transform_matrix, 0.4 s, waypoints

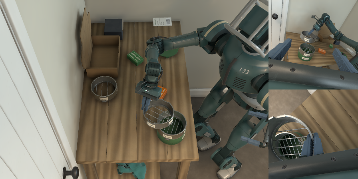R 565 -88 181, 35 22 -91, 53 -85 0, 5. L 308 286 316, 56 -83 -7, -82 -56 13, 110. Base. Camera 1044 675 1515, -29 -53 -80, -86 52 -3
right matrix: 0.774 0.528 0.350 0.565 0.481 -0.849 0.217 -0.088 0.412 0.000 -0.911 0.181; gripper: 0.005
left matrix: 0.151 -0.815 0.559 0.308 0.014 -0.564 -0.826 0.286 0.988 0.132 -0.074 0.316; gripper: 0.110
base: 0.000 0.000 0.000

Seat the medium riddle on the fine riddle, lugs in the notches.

right matrix: 0.674 0.676 0.297 0.545 0.615 -0.737 0.281 -0.058 0.409 -0.006 -0.913 0.197; gripper: 0.000
left matrix: 0.151 -0.815 0.559 0.308 0.013 -0.564 -0.826 0.286 0.988 0.132 -0.074 0.316
